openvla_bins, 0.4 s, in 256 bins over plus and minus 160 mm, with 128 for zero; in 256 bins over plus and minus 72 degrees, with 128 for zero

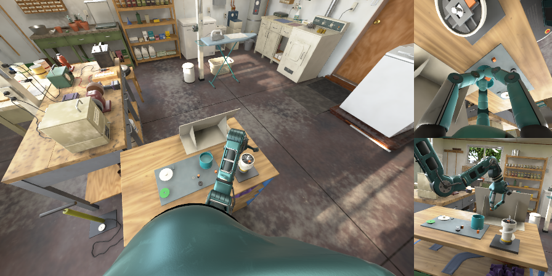R 138 93 781, -15 56 82, -75 47 -46, 5, tips 0 -6 151, 10 6 153, -13 8 152. Base. Camera 1713, 0 -63 -78

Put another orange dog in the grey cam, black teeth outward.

207 120 127 131 148 158 0 128 128 128 128 128 128 128 128 128 128 128 128
